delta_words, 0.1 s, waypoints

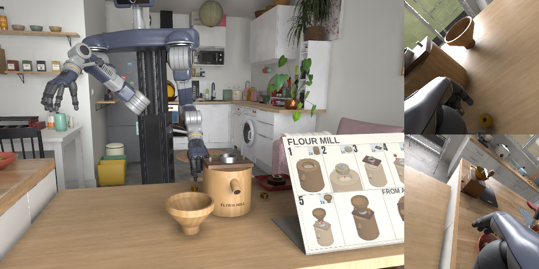R -483 75 988, -1 100 -5, -18 -5 -98, 96, tips 15 -12 123, 21 106 124, 4 106 125, -13 107 122, -28 104 102. L -29 338 1035, 1 100 1, -20 -1 98, 30, tips 15 -16 124, 15 -78 125, 6 -44 75, -10 -40 66, -22 -39 60. Base. Camera 401, 0 17 99, 100 0 0

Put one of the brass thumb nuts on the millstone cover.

R down 1 tipaway 0 L down 5 tipaway 0 close 2t500497500i500502500m500500500r500500500l500500500 B500500500
